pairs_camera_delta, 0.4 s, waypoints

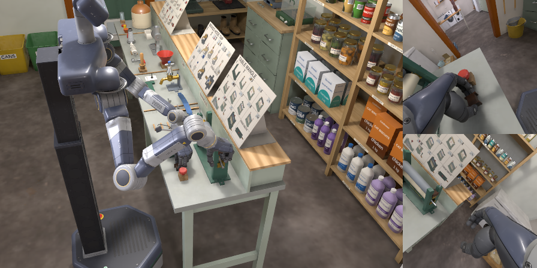R 64 101 1384, -2 79 61, 85 -31 43, 40, tips 15 20 124, 23 74 125, 6 75 125, -10 40 66, -21 39 59. L -110 150 1803, -14 82 55, -46 -55 70, 24, tips 15 -27 124, 24 -66 125, 6 -66 125, -10 -40 61, -21 -39 56. Base. Camera 1243, 2 -79 -61

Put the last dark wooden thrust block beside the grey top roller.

R: position x=+0 y=+0 z=+0 rotation rx=-0.1 ry=+0.0 rz=+0.0 thumb thumb_x=+0 thumb_y=+0 thumb_z=+0 index index_x=+0 index_y=+1 index_z=+0 ring ring_x=+0 ring_y=+0 ring_z=+0 little little_x=-1 little_y=+0 little_z=+0 | L: position x=+0 y=-6 z=-5 grip=-14 thumb thumb_x=+1 thumb_y=-14 thumb_z=-4 index index_x=-1 index_y=+8 index_z=-2 middle middle_x=+0 middle_y=+7 middle_z=-3 ring ring_x=+0 ring_y=+0 ring_z=-4 little little_x=+0 little_y=+0 little_z=-3 | base forward=+0 left=+0 turn_left=+0.0
